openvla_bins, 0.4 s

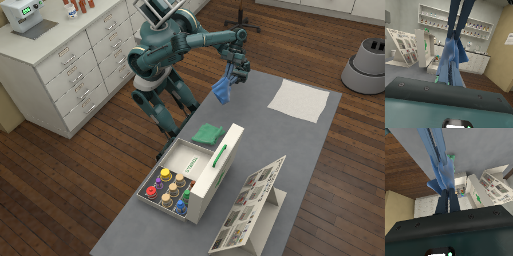R 179 -267 1651, -25 94 24, 86 33 -38, 6. L 199 -240 1726, -50 54 -68, -87 -31 39, 5. Base. Camera 1343, -8 -67 -74

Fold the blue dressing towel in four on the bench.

128 129 129 128 129 128 17 128 129 128 128 128 128 16 128 128 128
